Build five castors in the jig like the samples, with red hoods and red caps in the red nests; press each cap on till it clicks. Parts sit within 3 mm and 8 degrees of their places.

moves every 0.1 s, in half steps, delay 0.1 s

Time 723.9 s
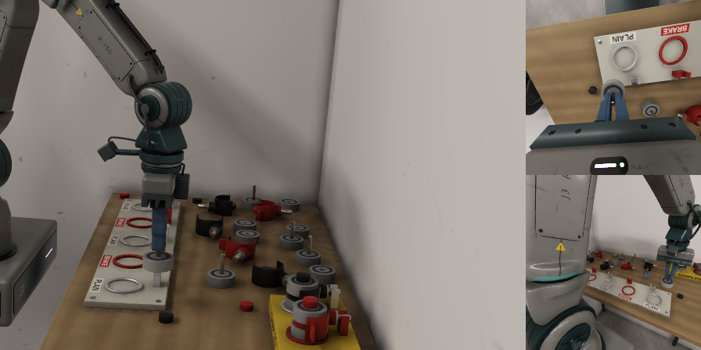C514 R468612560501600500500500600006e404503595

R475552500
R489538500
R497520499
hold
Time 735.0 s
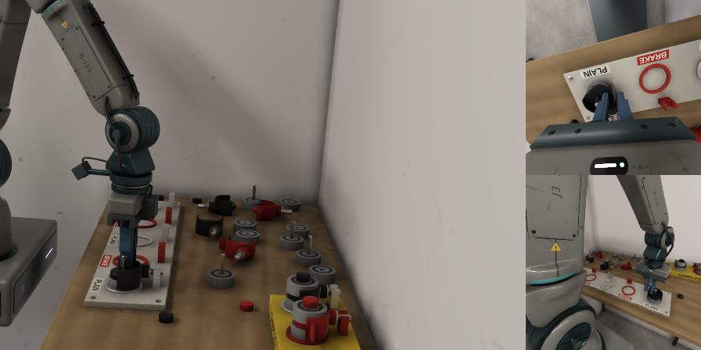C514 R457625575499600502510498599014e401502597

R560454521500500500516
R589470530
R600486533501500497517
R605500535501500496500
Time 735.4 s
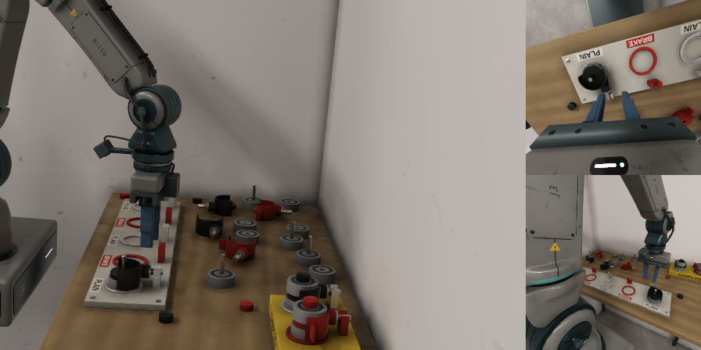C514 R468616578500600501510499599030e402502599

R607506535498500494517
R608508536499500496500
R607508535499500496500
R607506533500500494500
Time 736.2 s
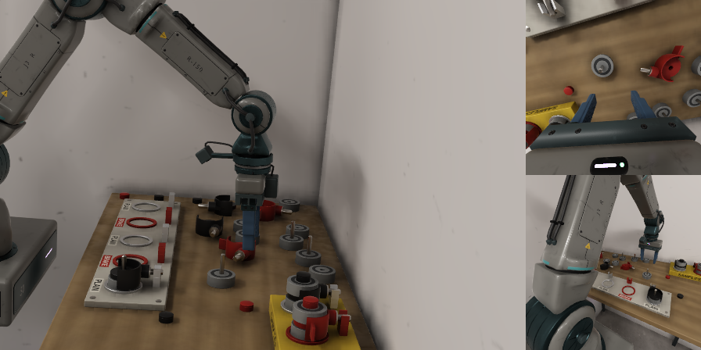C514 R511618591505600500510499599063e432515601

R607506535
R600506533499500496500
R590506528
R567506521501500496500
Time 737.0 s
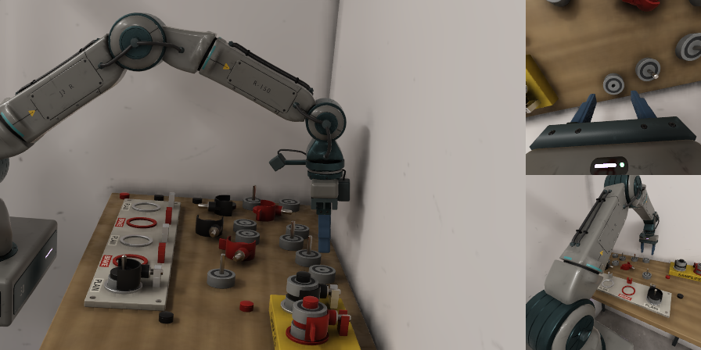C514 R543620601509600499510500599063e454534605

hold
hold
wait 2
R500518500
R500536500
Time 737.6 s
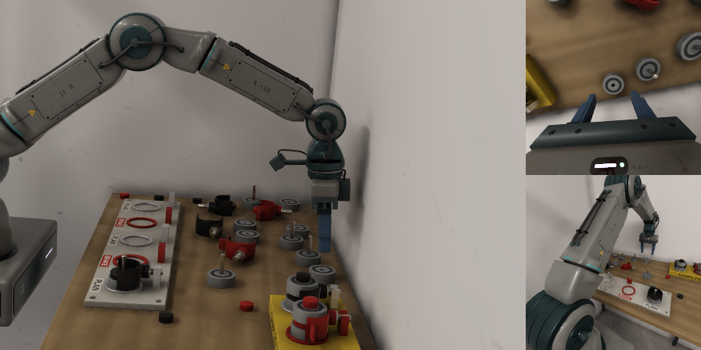C514 R543620601509600499510500599063e454534605

R501554502
R501556502
R500546500
R500530500
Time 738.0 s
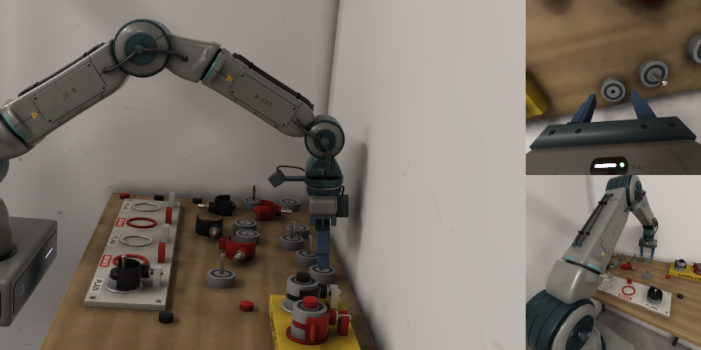C514 R543629602509600499510500599063e456537606

R500514500
hold
hold
R499498498500500500480
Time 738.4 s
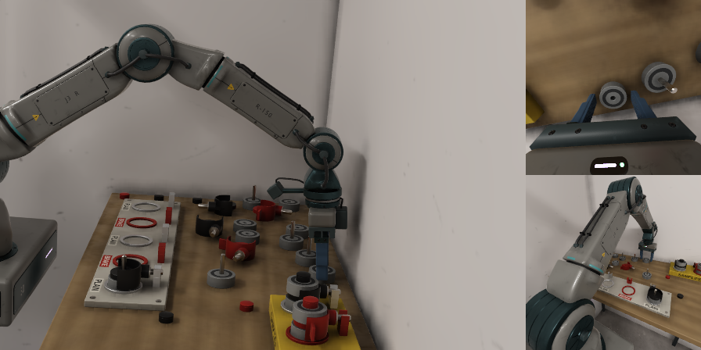C514 R543634602509600499510500599063e458538606

hold
R500500500
hold
hold
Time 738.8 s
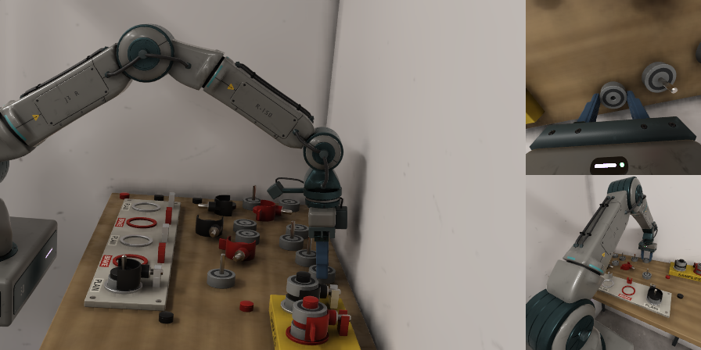C514 R543634602509600499510500599049e457538606

hold
R495482498
R487462494
R462446483
R436446474
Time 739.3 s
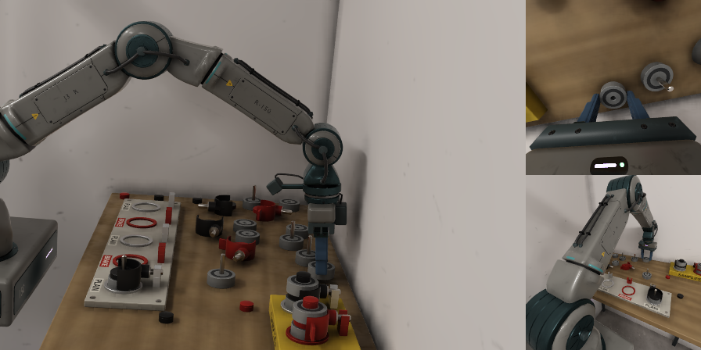C514 R542630601509600499510500599049e456536605

R412454465
R401466460
R396476458
R396480458
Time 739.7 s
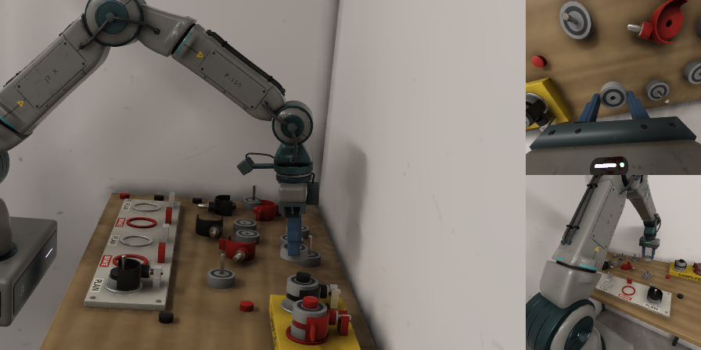C514 R526621595509600499510500599049e442522603

R396480458
R396480458499500503500
R396480458
R396480458
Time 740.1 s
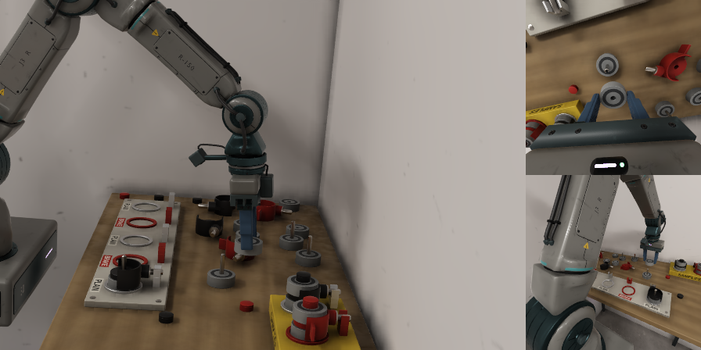C514 R505617587509600499510500599049e426511600

R396480458
R394480458
R396482458
R396484458
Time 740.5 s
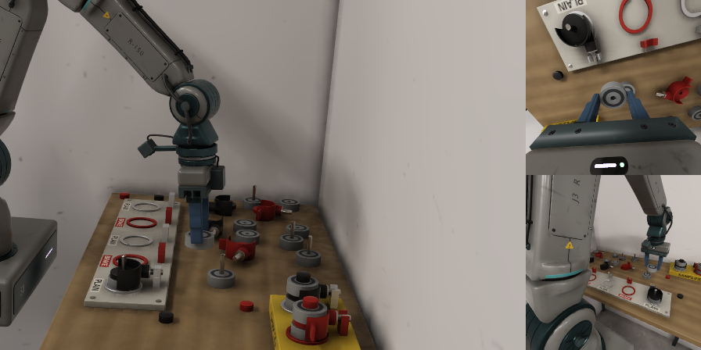C514 R484613579509600499510500599049e408504598

R403490460
R412498465
R438510475
R463518485
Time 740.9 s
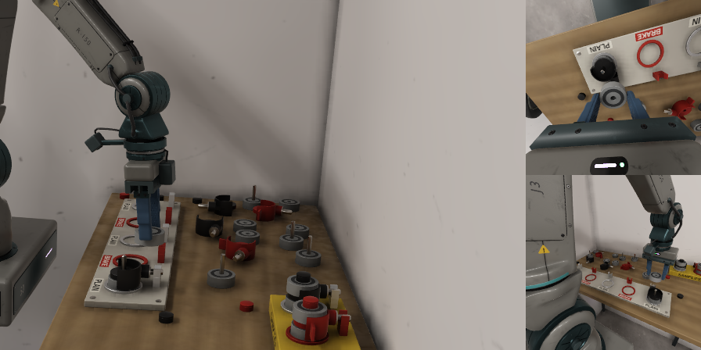C514 R464611571509600499510500599049e392500599

R485514495
hold
R500500500
hold
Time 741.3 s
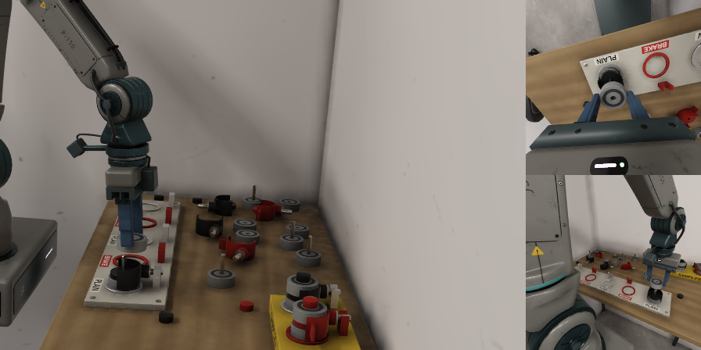C514 R459613569509600499510500599049e390500599

hold
hold
hold
R490508495
R480516492
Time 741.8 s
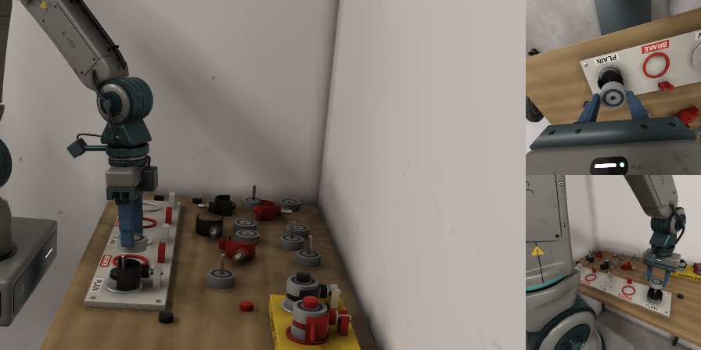C514 R459613569508600499510500599049e391500599

R483520493
R494520496
R499528498
R500532500
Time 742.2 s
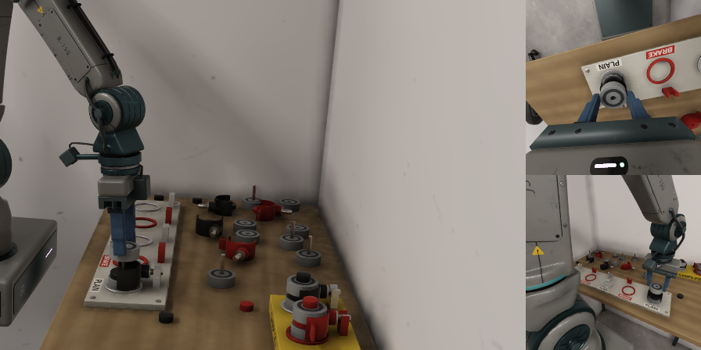C514 R456617568508600499510500599049e391500598

R500530500
R500522500
R500512500
hold
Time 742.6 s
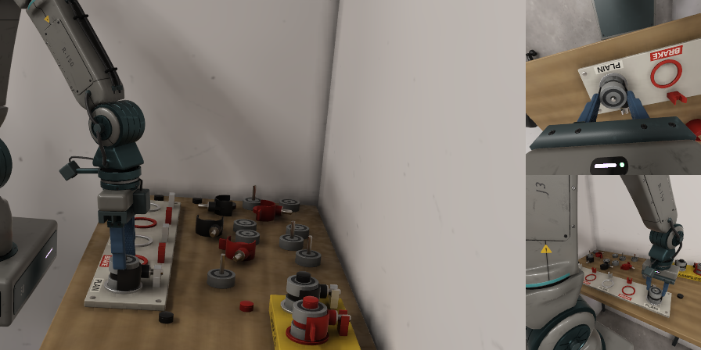C514 R456623568508600499510500599049e396501597

hold
R500500500500500500511
hold
hold
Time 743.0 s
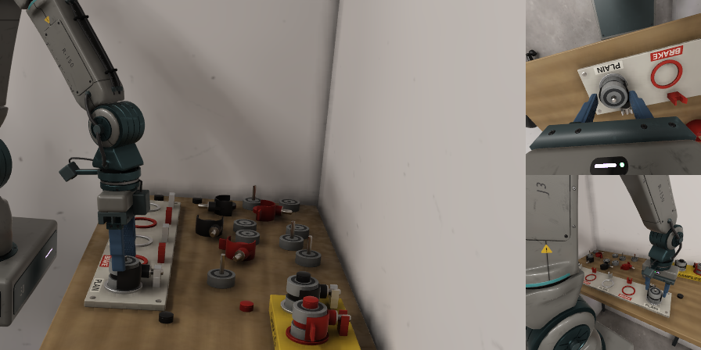C514 R456623568508600499510500599060e396501597

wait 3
R501486497
R506470492
R522464473
R541472454501500502488
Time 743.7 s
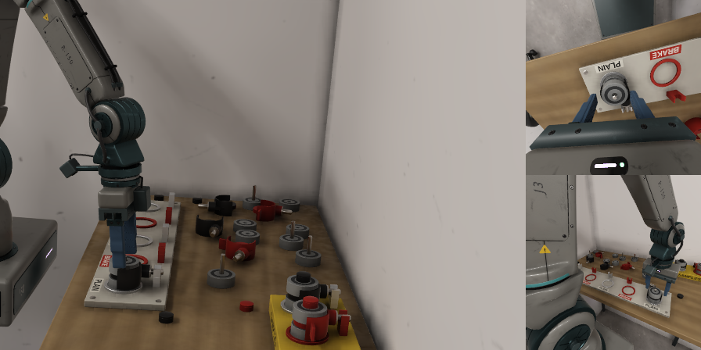C514 R457620567508600499510500599060e395501597

R557490438500500506500
R561504432500500511476
R558514435500500511500
R552516442501500508500
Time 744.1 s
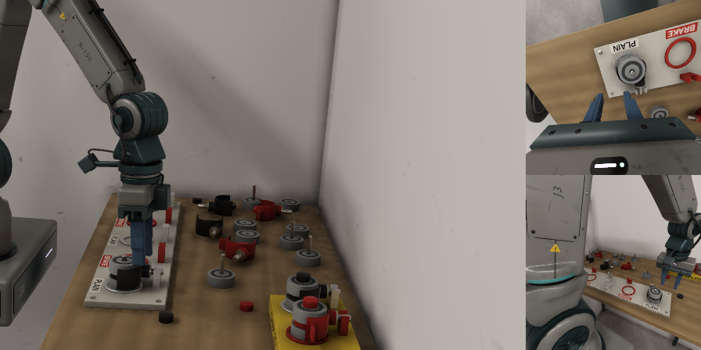C514 R466617556505600500510500599036e405503593

R538514457499500504500
R524510472
R511504488
R503500497500500500500
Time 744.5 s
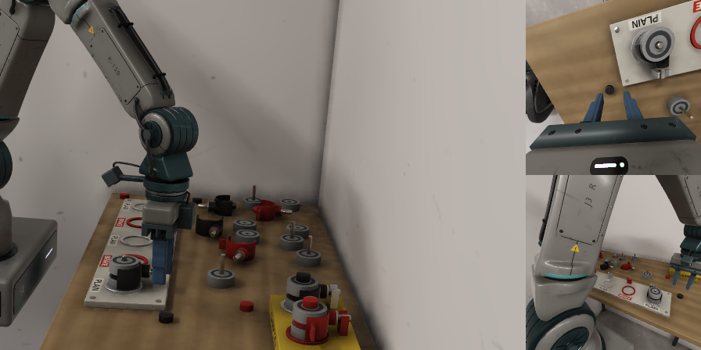C514 R474620547500600500510500599036e417508588

hold
hold
hold
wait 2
R504520494
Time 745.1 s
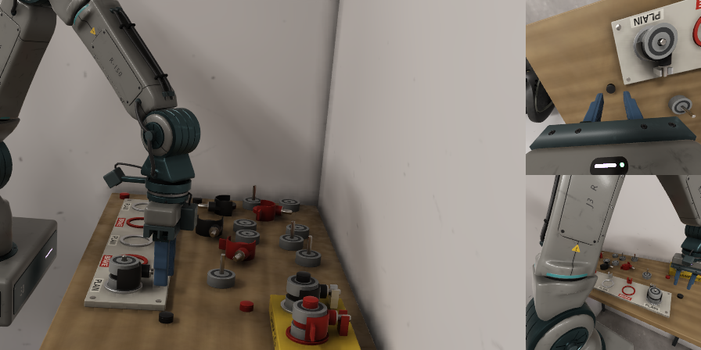C514 R475620546500600500510500599036e417508588

R509540490
R511560490e544526487
R508566493
R503556497
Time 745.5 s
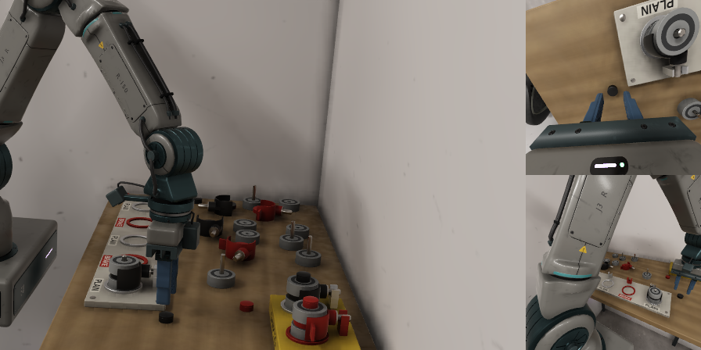C514 R476629545500600500510500599036e423511586

R501536497
R500516500
hold
R500502500
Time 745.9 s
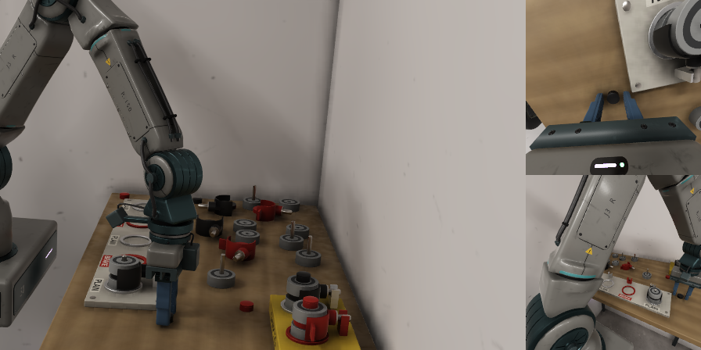C514 R477636544500600500510500599036e428514584

R500500500500500500464
hold
hold
hold
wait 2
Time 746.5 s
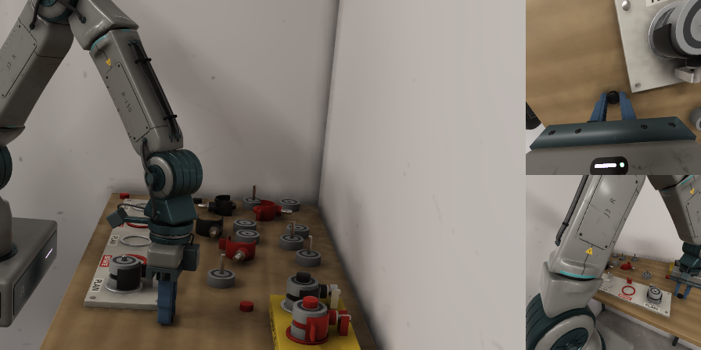C514 R477636544500600500510500599021e428514584

R498484501
R494464506
R478446522
R463440540
R448442556
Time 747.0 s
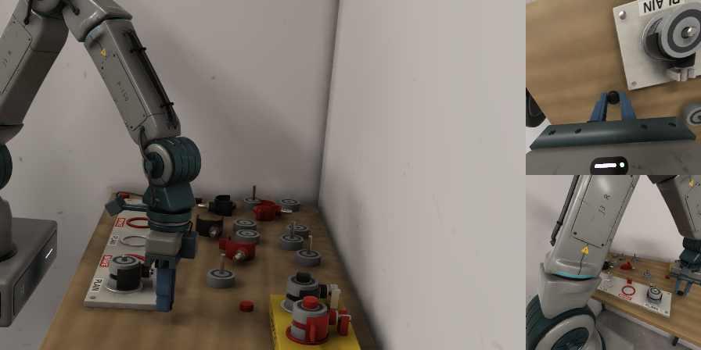C514 R475630546500600500510500599021e423511586

R440450565
R440460565
R447468561
R459478546
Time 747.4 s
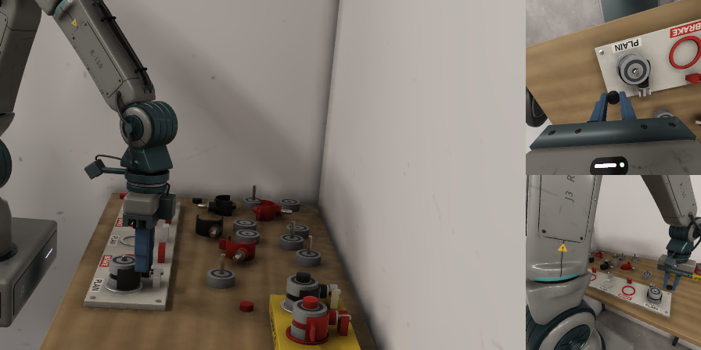C514 R464619559501600499510501599021e406504594

R473486531
R488494515
hold
R500500500
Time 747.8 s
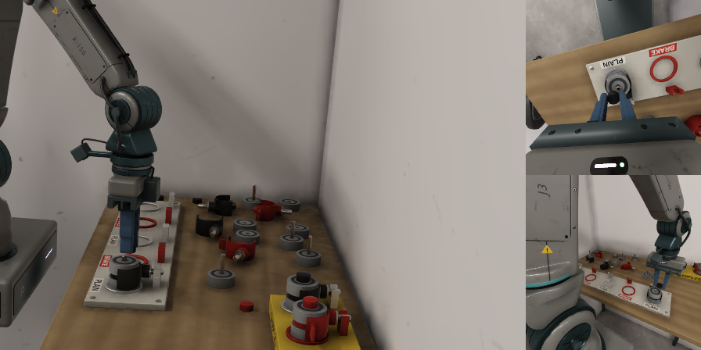C514 R458616566500600500510500599021e397501597

hold
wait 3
R493506509
R485514518
R486518515
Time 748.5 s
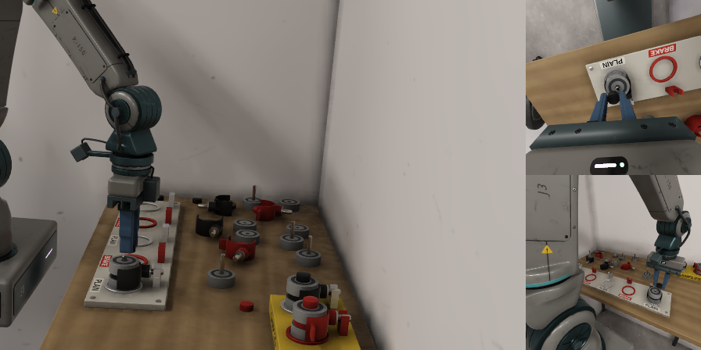C514 R458616566500600500510500599021e397501597

R494518506
R501518502
R501520502
R500520500
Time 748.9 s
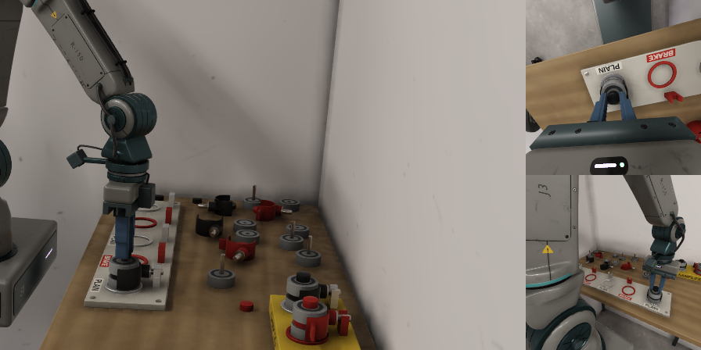C514 R456620568500600500510500599021e397502597

R500520500
hold
R500520500
hold
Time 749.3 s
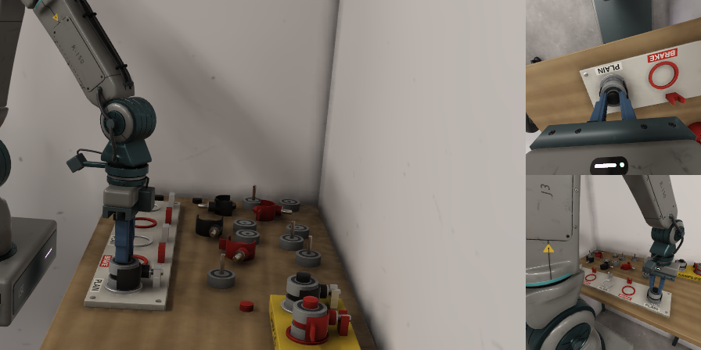C514 R456621568500600500510500599021e399502597

hold
R500510500
R500502500
hold
R500502500500500500513
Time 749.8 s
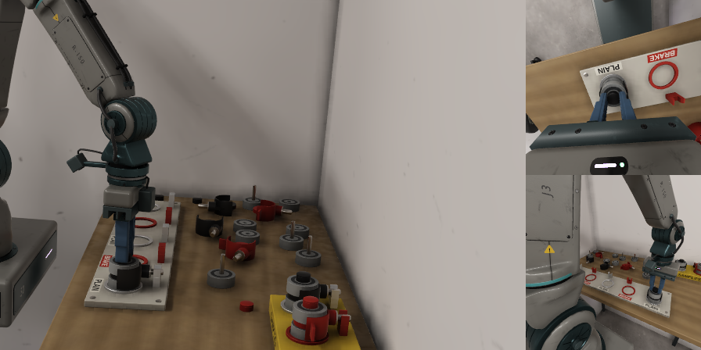C514 R456621568500600500510500599021e398502597

hold
hold
hold
R500498500
hold
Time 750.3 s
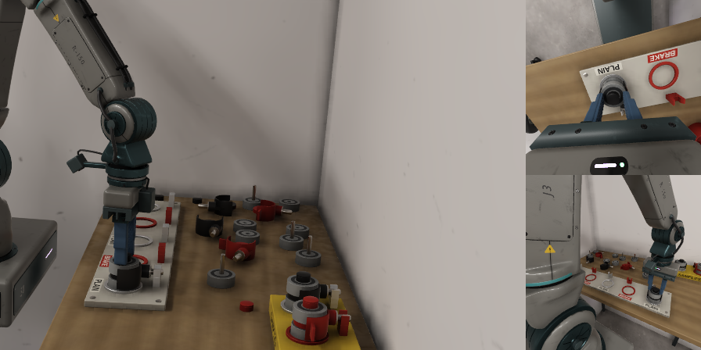C514 R456621568500600500510500599034e398502597

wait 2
R500482500
R501460502
R506434504
R515422507
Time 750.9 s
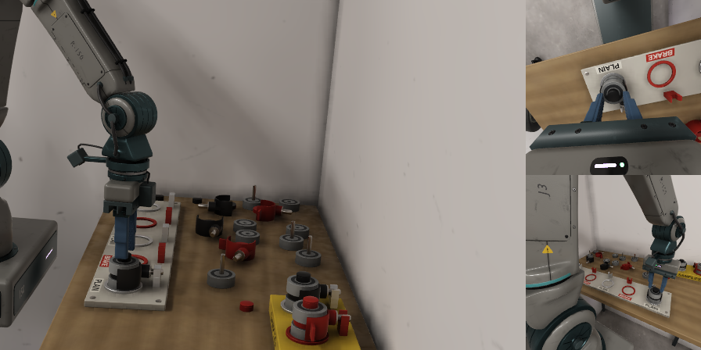C514 R456617568500600500510500599034e395501598

R543432519
R568458531500500500494
R588492541
R594516544
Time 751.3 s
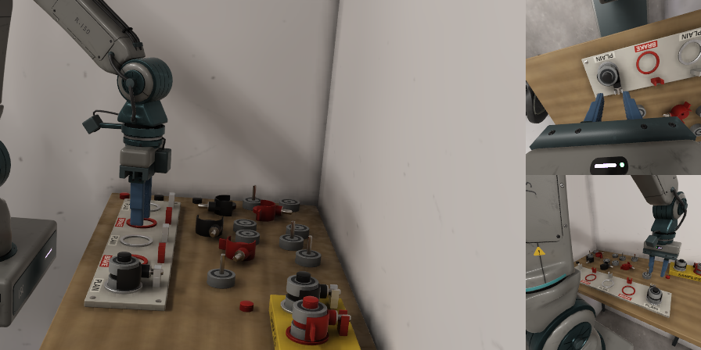C514 R464604572500600500510500599028e392501599

R594528546
R594530546
R587534542
R573538534
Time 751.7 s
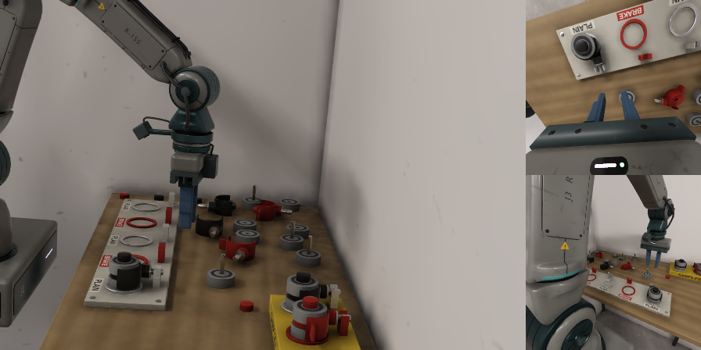C514 R483609581500600499510501599028e409504600

R548536521502500499500
R525530510
R507518502
hold
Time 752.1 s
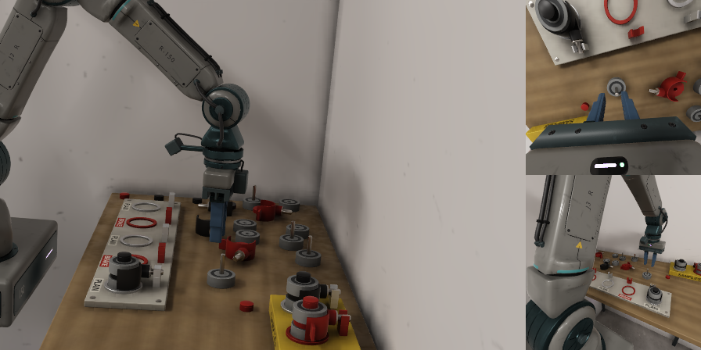C514 R494616586499600500510500599028e421509600

hold
hold
hold
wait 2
R508514506
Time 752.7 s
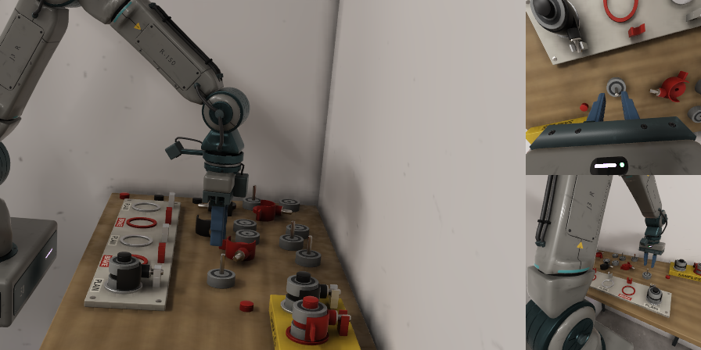C514 R494617586500600500510500599028e422509600

R518528509
R516546509
R508552504
R501544502
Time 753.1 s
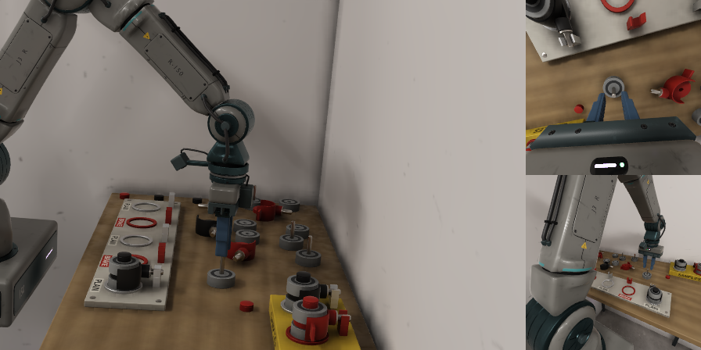C514 R496623587500600500510500599028e426511600

R502530499
R500516500
hold
hold
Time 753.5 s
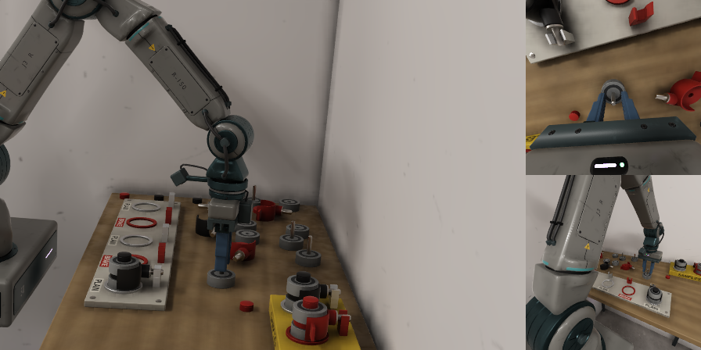C514 R497629587500600500510500599028e430514600

hold
R500498500500500500472
hold
hold
hold
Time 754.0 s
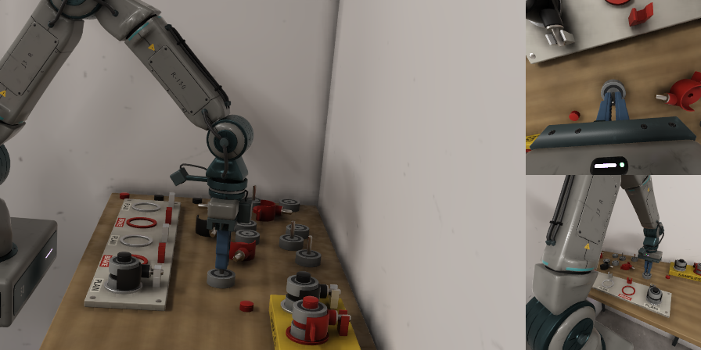C514 R496629587500600500510500599006e430513600

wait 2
R494484500
R484466503
R458452508
R431452515
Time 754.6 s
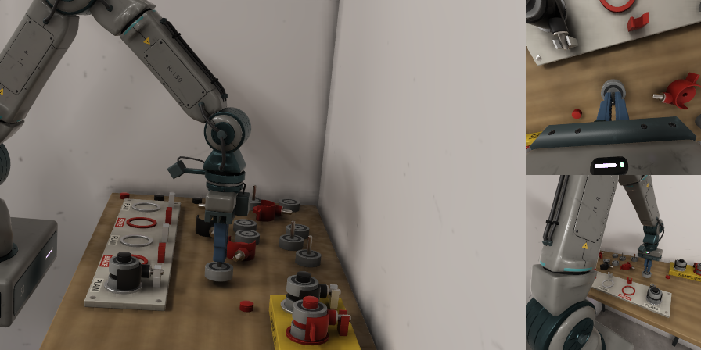C514 R494624587500600500510500599006e427512600

R410456521
R400462522
R395472522
R395484522
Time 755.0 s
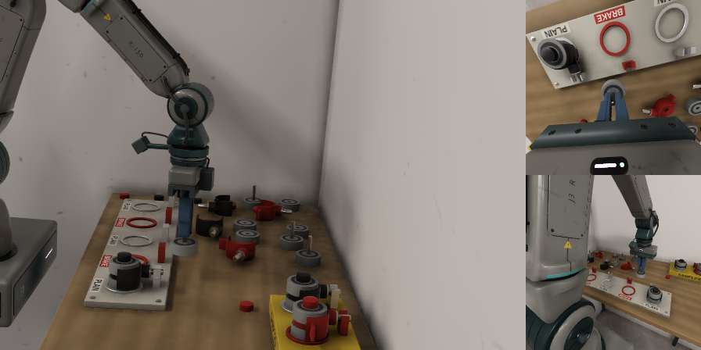C514 R476616592500600500510500599006e409504602

R406506522
R424528518
R453538510
R480534503
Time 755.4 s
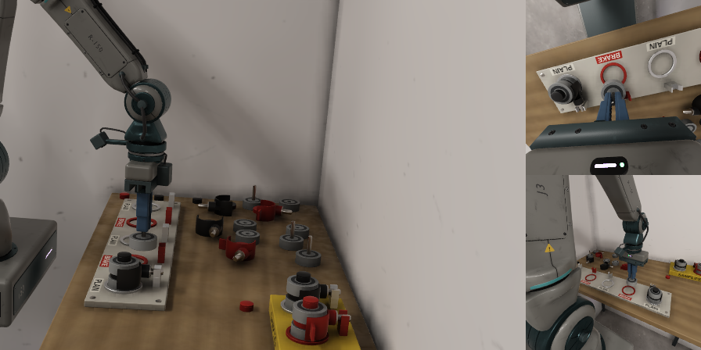C514 R459618596500600500510500599006e393501602

R496520501
hold
R500500500
hold
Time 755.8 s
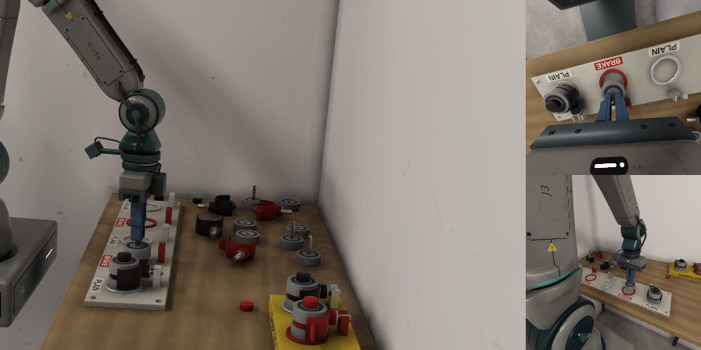C514 R457622596500600500510500599006e395501602

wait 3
R490508501
R480516503
R482520504
R492516503
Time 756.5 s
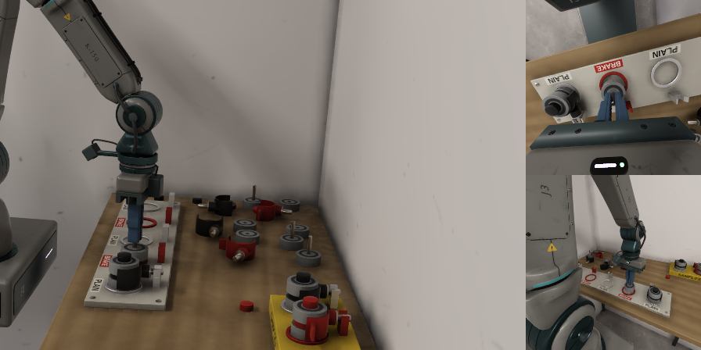C514 R456623596500600500510500599006e394501602

R500510500
hold
hold
hold
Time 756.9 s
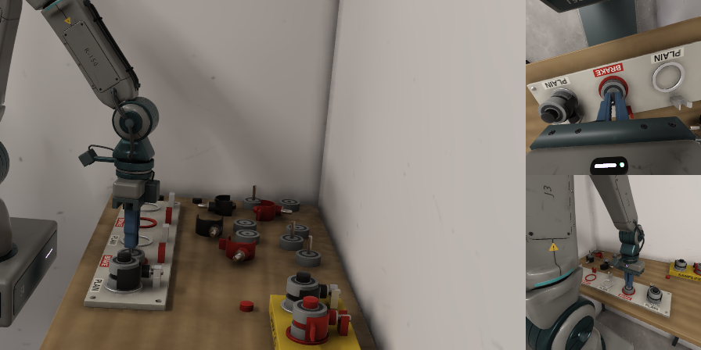C514 R455625597500600500510500599006e396501602

R500500500500500500518
hold
hold
hold
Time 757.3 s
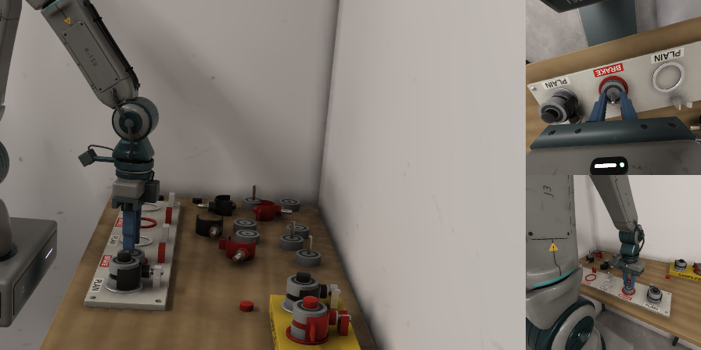C514 R455626597500600500510500599024e396501602

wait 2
R500480500
R500458500
R501428502
R505406502
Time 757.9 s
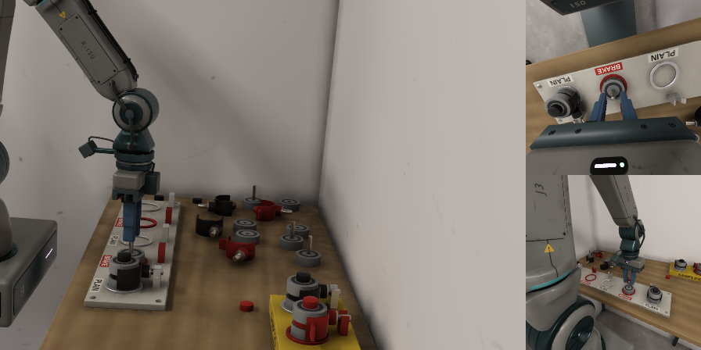C514 R455620597500600500510500599024e392501602

R515394507500502500500
R526400514500506500492
R547446526500516500500
R565494535500528500500
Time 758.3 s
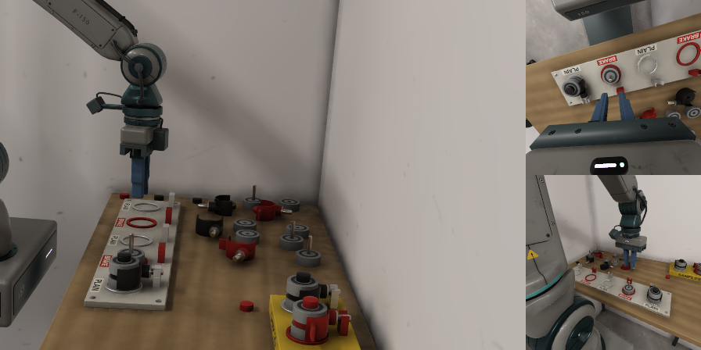C514 R459600599500600500513500599016e380500602

R575530538501536502500
R573540538500538500500
R570544537502540499500
R568544538502540499500
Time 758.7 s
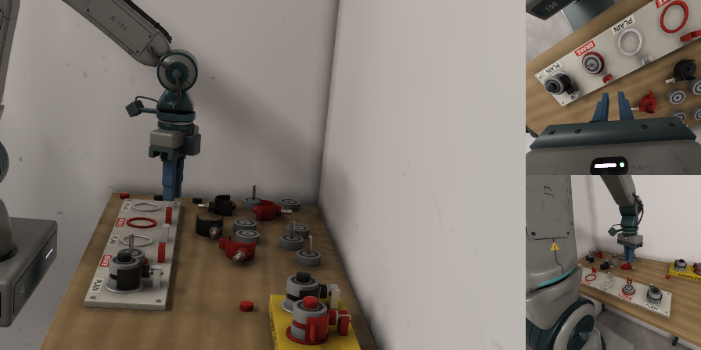C514 R473605606500600499537501593016e395501604

R570544537502538499500
R568542538499538498500
R568542536499536498500
R565540535500532500500
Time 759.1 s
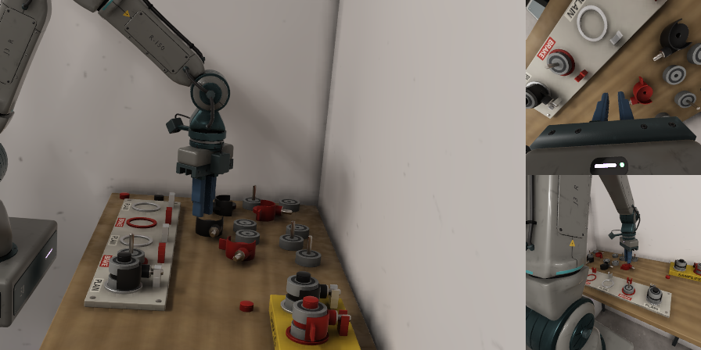C514 R487614613500600499561501579016e412505607

R554532528502522499500
R538522518502512499500
R518510509
hold
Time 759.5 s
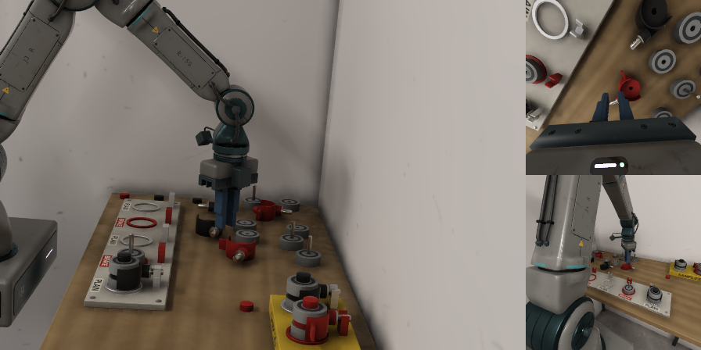C514 R497620618499600500571501570016e424511610

hold
hold
hold
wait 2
R508512504
